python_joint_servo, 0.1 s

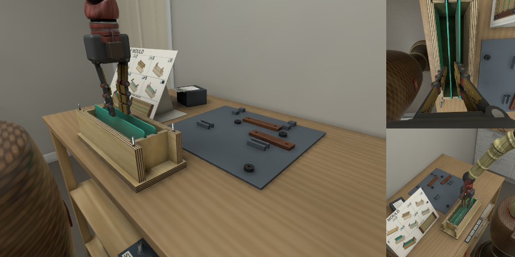R joints -21 -7 41 115 1 29 109, 388 142 146, 1 1 -100, 100 4 1, 22. Torso joints 309. Base. Camera 179 -410 325, 59 70 -40, 76 -65 -1
arm.servo_j([-0.373, -0.119, 0.724, 2.013, 0.009, 0.509, 1.896])
arm.gripper.move(0.022)
torso.move(0.309)
base.move(0.000, 0.000, 0.000)

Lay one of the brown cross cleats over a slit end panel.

arm.servo_j([-0.334, -0.093, 0.693, 1.966, 0.009, 0.567, 1.857])
